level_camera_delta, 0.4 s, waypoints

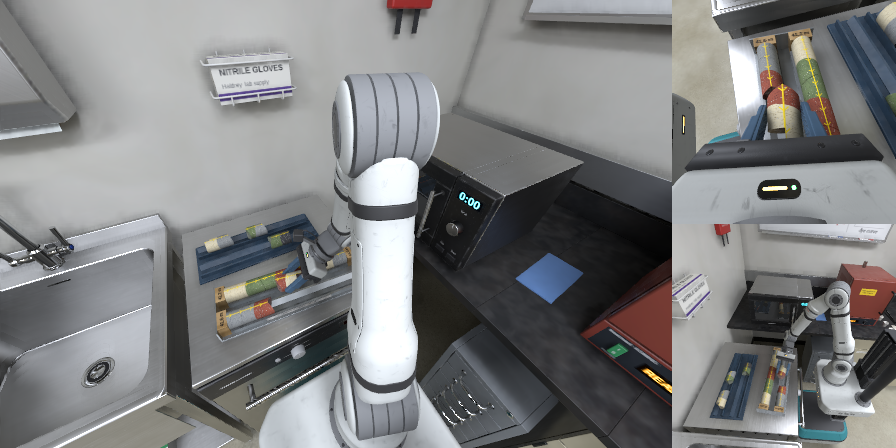R -134 572 391, -70 69 -20, -29 -1 96, 47. Base. Camera 673, 0 67 74, 100 0 0

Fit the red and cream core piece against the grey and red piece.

R514504490499487502490 B500500500
